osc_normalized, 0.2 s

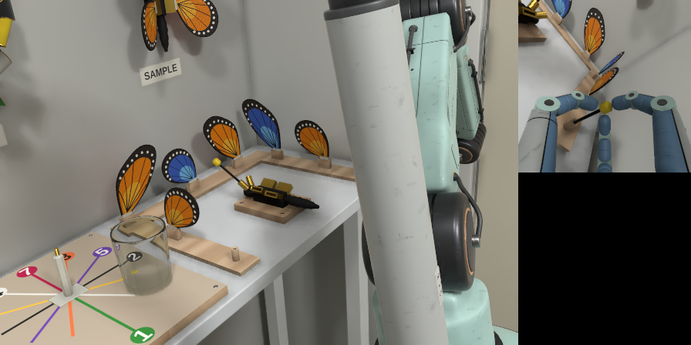R 242 -547 1018, 98 -16 -12, -10 -91 39, 23, tips 0 -19 133, 17 10 133, -17 10 132. Base. Camera -161 582 1445, 48 -79 -38, -87 -48 -9

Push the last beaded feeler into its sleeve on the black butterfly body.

[0.027, -0.003, -0.003, 0.000, 0.000, 0.000, 0.78, 0.000, 0.015, 0.000, -0.024, -0.007, 0.000, 0.017, -0.009, 0.000, 0.000, 0.000, 0.000]
